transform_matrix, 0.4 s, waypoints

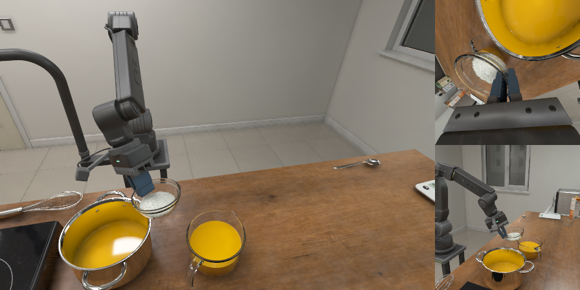R 383 21 1073, 35 27 -90, -71 -55 -44, 7. Camera 831 71 1487, -80 22 -56, 24 97 4
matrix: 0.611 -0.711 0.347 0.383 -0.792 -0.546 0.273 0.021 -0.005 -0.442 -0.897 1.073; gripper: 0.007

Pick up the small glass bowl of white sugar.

matrix: 0.580 -0.732 0.356 0.374 -0.814 -0.521 0.255 -0.116 -0.001 -0.438 -0.899 1.069; gripper: 0.000
